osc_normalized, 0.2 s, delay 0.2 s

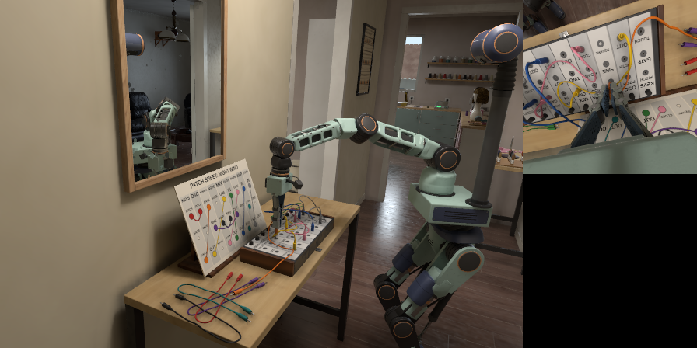R 663 261 913, 1 -1 -100, 38 93 0, 5. Base. Camera 623 1502 1450, 8 -96 -28, -99 -9 3

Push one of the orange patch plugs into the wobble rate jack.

[-0.008, 0.008, 0.017, 0.000, 0.000, 0.000, 1.00, 0.000, 0.000, 0.000]
